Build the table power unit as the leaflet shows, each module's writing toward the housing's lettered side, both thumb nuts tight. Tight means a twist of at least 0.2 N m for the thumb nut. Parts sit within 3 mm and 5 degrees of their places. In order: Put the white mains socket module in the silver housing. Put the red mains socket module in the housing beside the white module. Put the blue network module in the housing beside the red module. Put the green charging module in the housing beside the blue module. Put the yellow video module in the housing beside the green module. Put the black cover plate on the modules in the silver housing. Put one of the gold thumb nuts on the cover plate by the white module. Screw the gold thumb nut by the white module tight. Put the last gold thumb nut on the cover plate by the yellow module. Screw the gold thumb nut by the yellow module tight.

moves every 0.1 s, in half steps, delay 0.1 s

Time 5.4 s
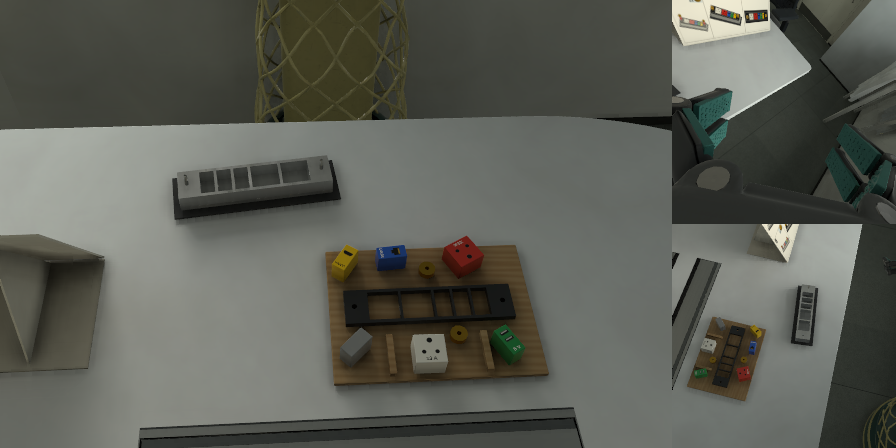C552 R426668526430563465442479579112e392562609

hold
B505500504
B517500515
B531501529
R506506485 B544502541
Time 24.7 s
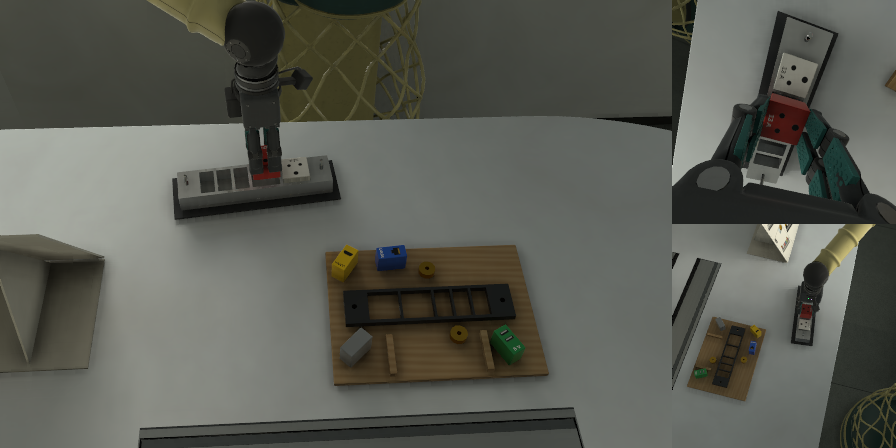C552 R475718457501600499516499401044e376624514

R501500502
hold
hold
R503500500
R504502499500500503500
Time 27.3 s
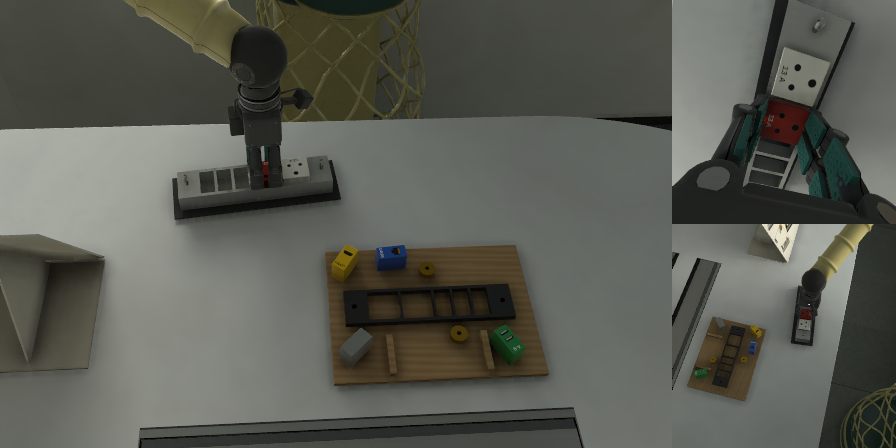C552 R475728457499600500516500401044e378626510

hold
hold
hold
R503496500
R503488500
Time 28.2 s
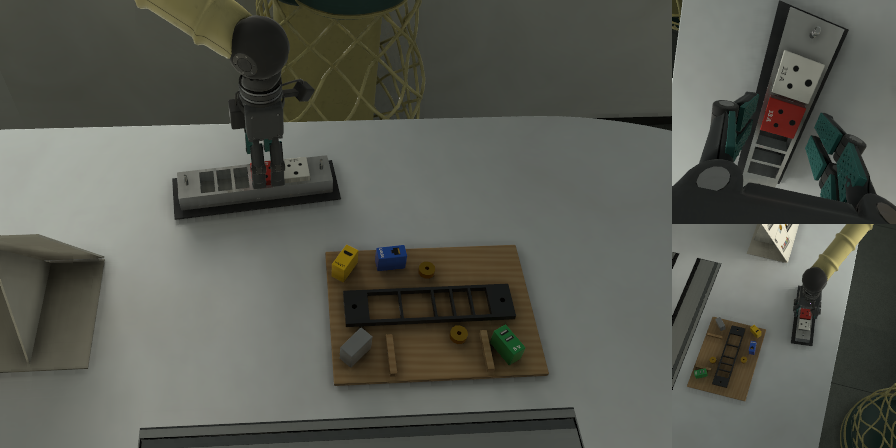C552 R476722456499600498521498402068e378624512

R556454454470446503500e525480486
R572464439464438505500
R580476430463434508500
R588486427470432510500
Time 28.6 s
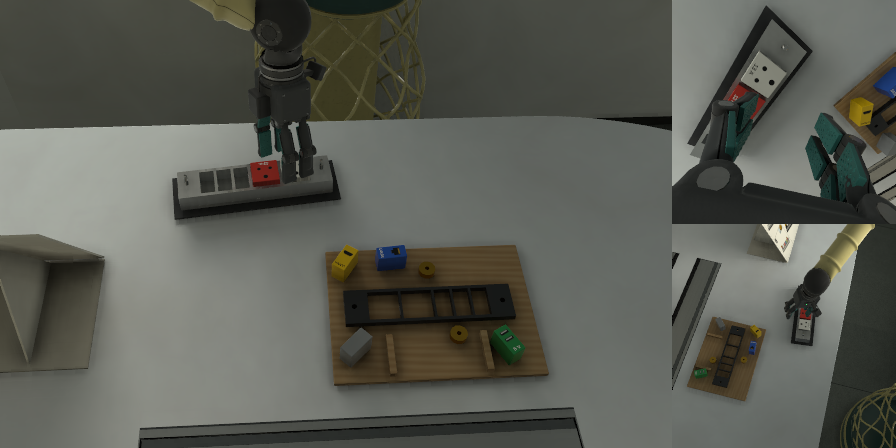C552 R487712447502597478555481419068e383619509

R592496426484430512500
R592504426505430516500
R588510427522432521500
R583514431532436521500e613524423
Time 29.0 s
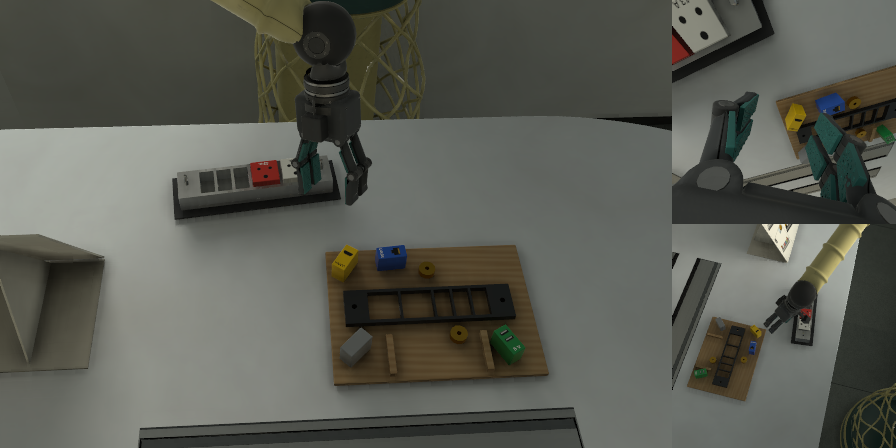C552 R506711431507595470589481459068e400615498

R576520441532440518500
R563526451527448512500
R549526462519460508500
R535526473511474504500
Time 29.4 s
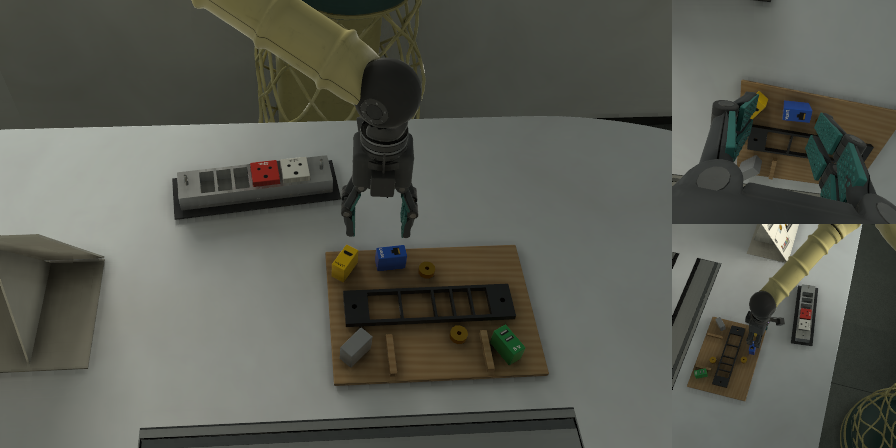C552 R522715418501600495600499500068e424622483

R525522483504484502500
R513514490
R506508495
hold
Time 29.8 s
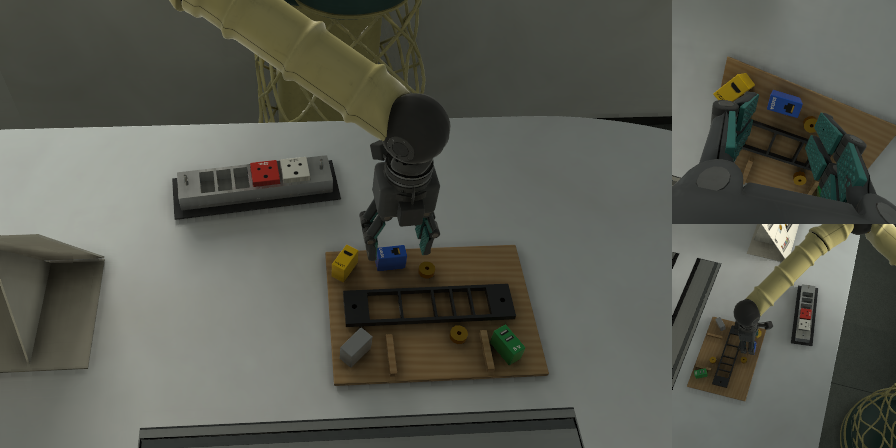C552 R527720414499600501599501514068e433627478

hold
hold
R499508498500500500491
R496518498
R496530495
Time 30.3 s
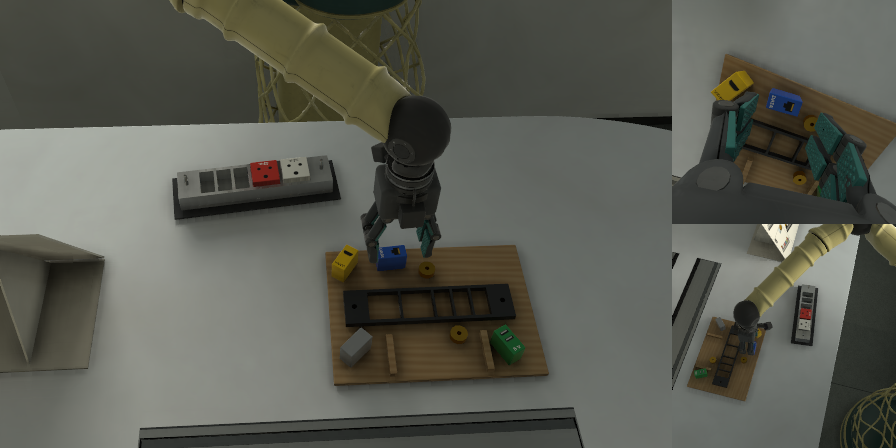C552 R527720413499600500599501513068e433627478

R498536497
R499532498
R500520500499500498500
hold
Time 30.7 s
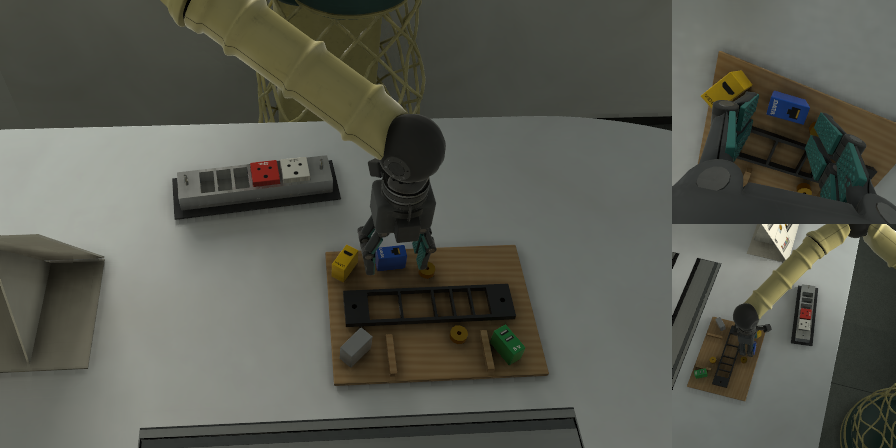C552 R527728412500600500599500513059e433631476

hold
hold
hold
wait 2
R501500502500500500475
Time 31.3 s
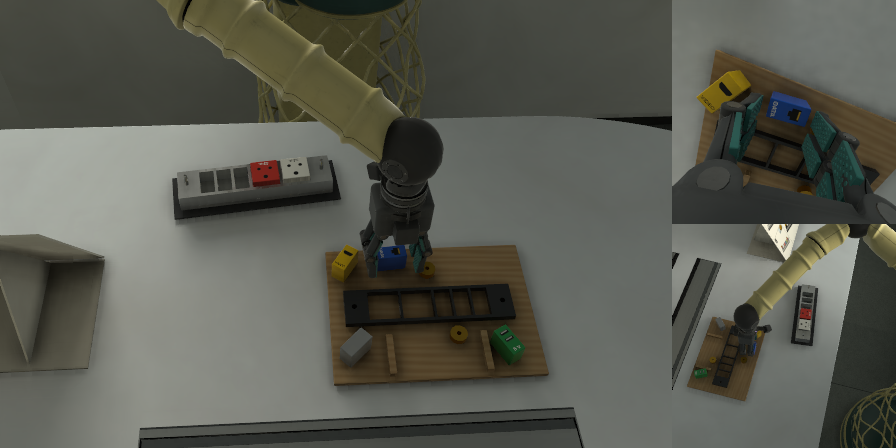C552 R527728412500600500599500513059e433631476

hold
hold
hold
hold
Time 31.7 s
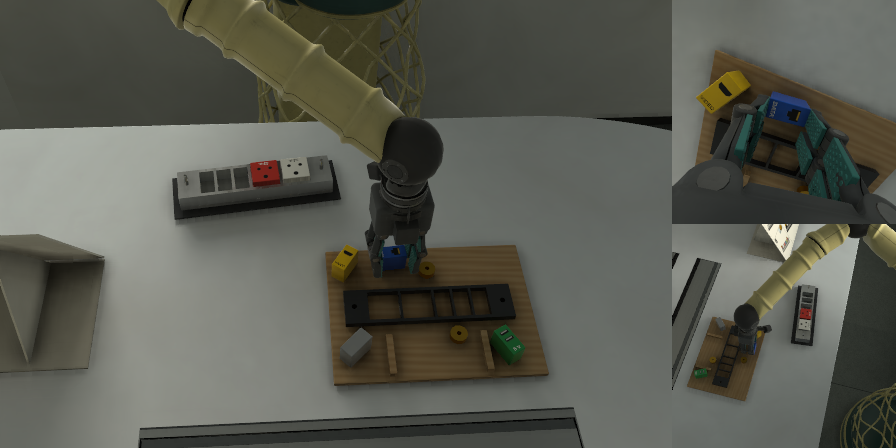C552 R527728412500600500599500513044e433631476

hold
R500496500
R500488500
R500472500
R501456502
R496442505497506500500
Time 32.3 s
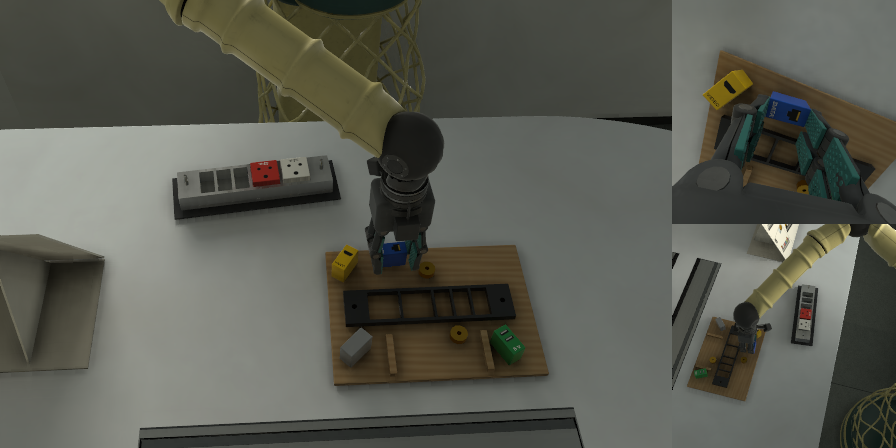C552 R527725412500600500599500513044e433630477

R489436509494514499500
R472440519489526496500
R448450535480540490500
R424462546472552484500
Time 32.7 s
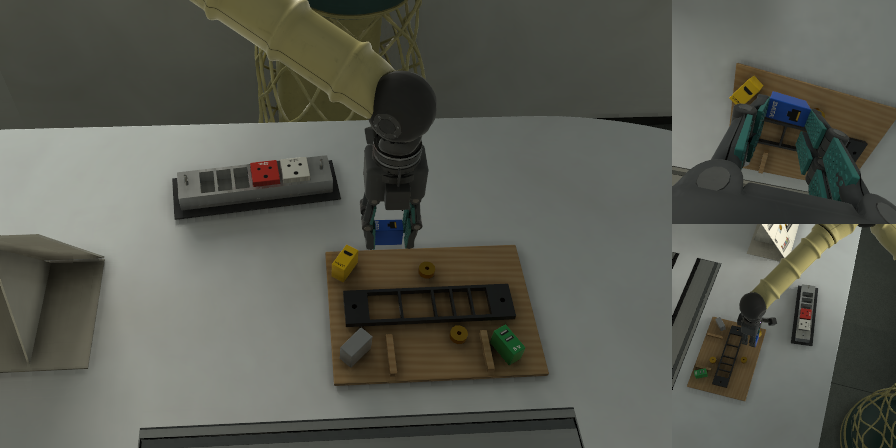C552 R522712415502600493600498499044e427623481

R410472557467560480500
R404484562471564479500
R399492568480566480500
R395498571494568482500
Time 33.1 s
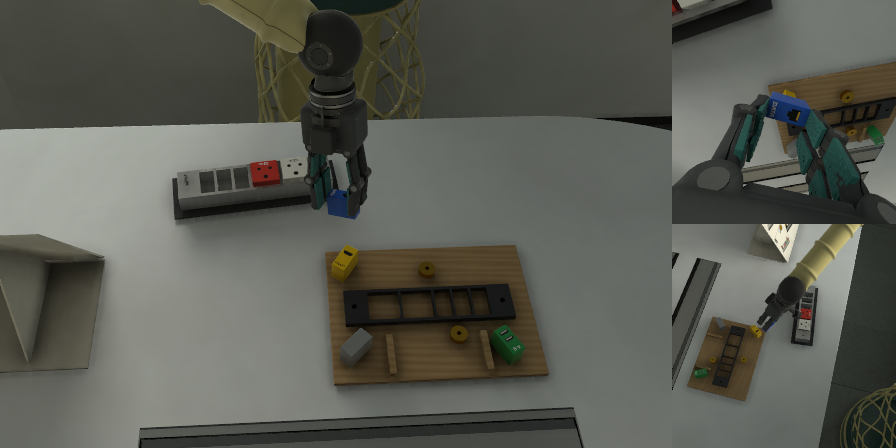C552 R503707427508595468588479458044e402615497

R393504570515570486500
R393510570533570490500
R400518567541568494500
R411524561540562497500
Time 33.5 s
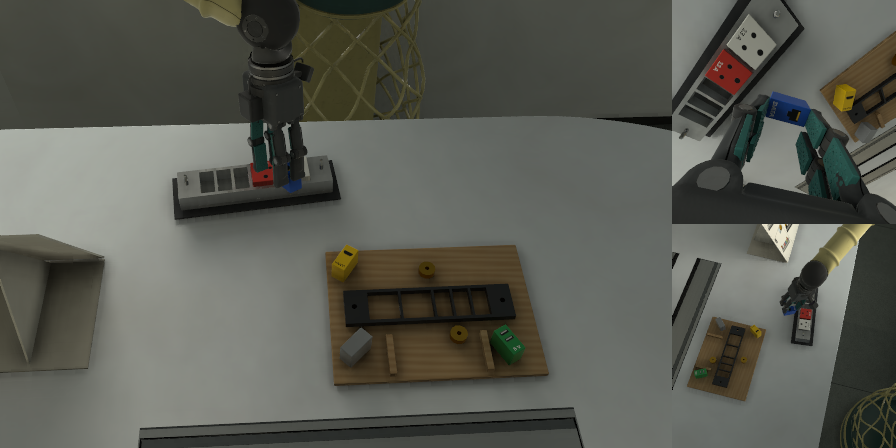C552 R480709442503597477554479418044e380619512

R424528551534554499500
R441530541526542500500
R456530529517528502500
R473526518510516503500
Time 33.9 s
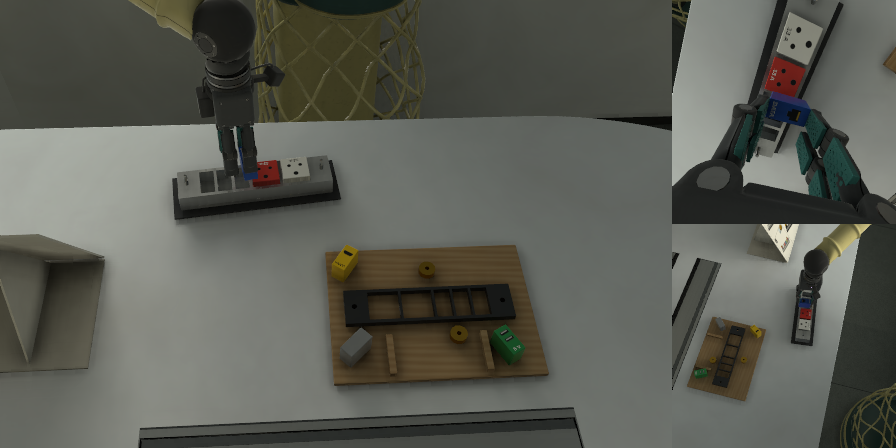C552 R465715453500600498521497402044e370626520

R487516510
R494508505
R497504502500500500500
R501500502
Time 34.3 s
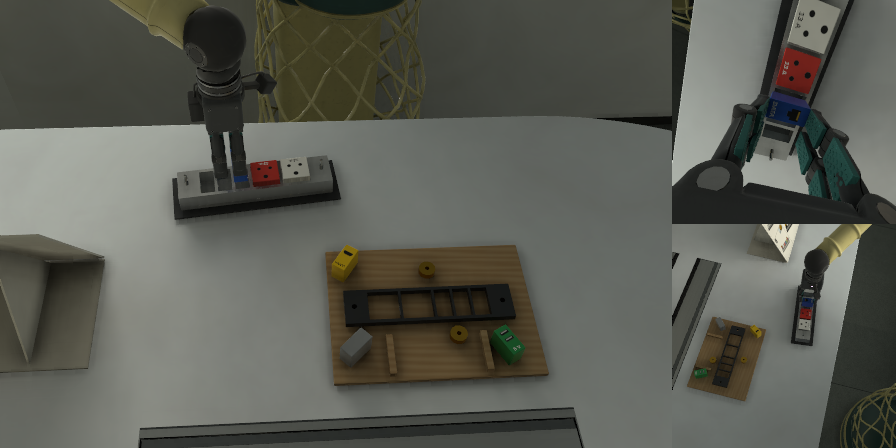C552 R462718455500600500516500401044e367629521

hold
hold
hold
hold
R502502499
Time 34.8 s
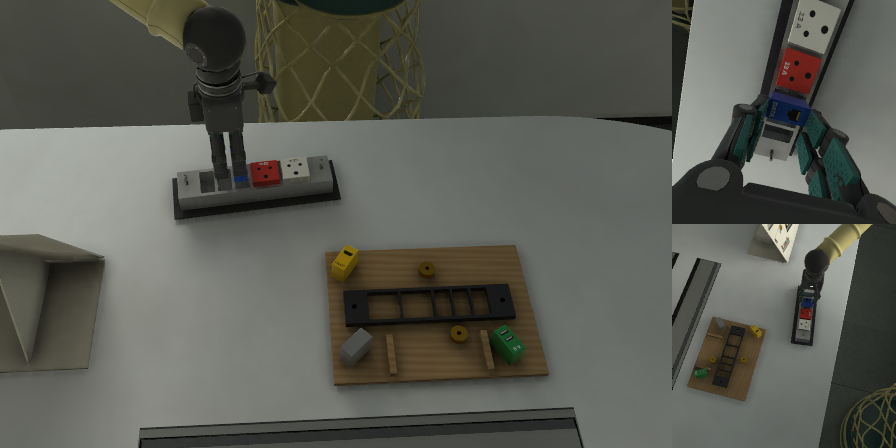C552 R462718455500600500516500401044e367629521

R504506499497502500500
R504508499
R503508500
R501508502
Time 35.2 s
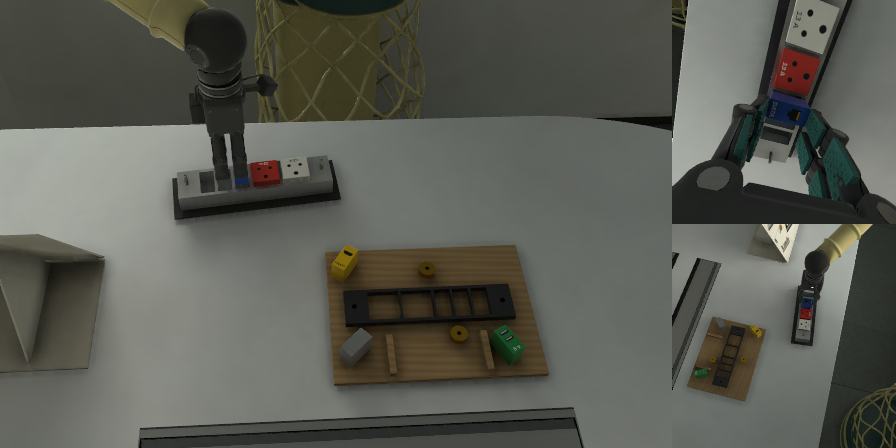C552 R462720454500600499516499401044e368629521

R501510502
R501510502
R501508502
R500508500
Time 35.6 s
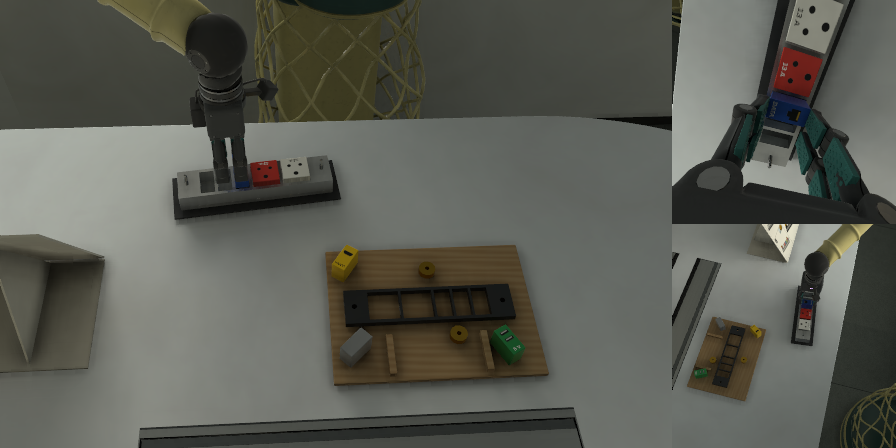C552 R462722454500600499516499401044e368630520

R502510499
R503510500
R501508502
R501508502
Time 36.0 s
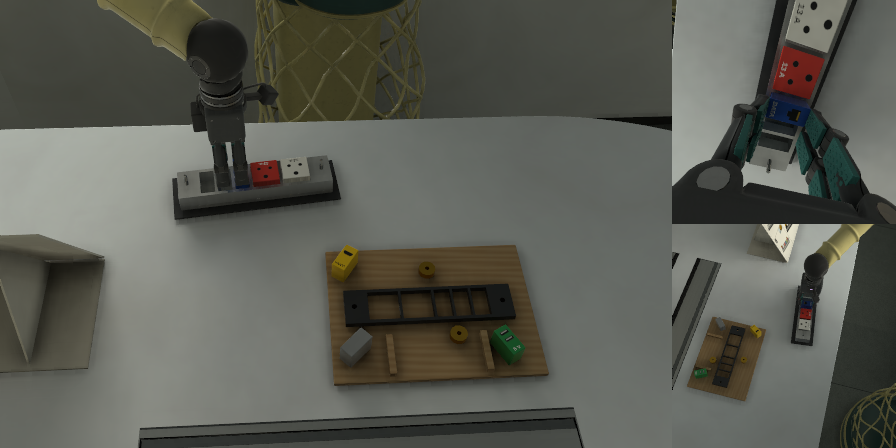C552 R462724454500600499516499401044e368630520

R501508502
R500510500
R500510500
R501510502
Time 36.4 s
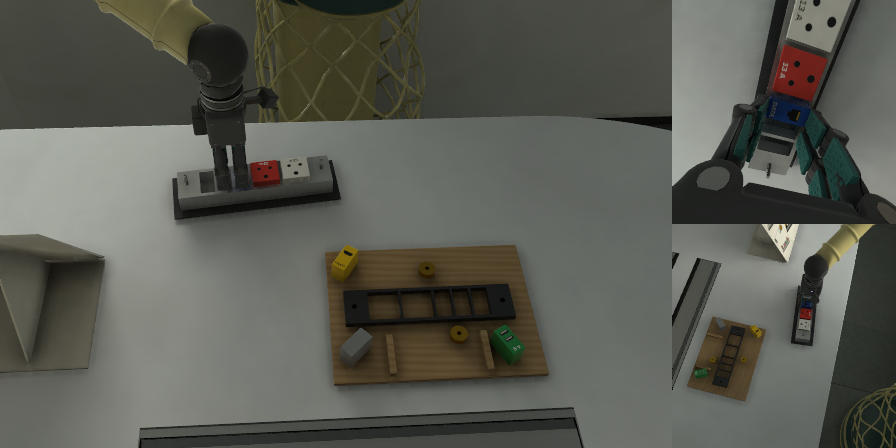C552 R462726454500600499516499401044e368631519

R501508502
R503506500
hold
hold
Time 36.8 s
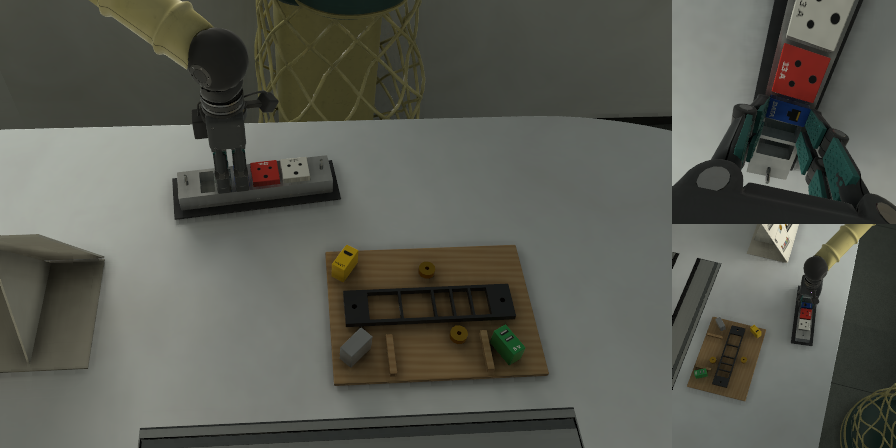C552 R462727454500600499516499401044e369631519

hold
R500500500
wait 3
R503500500500500500525
hold
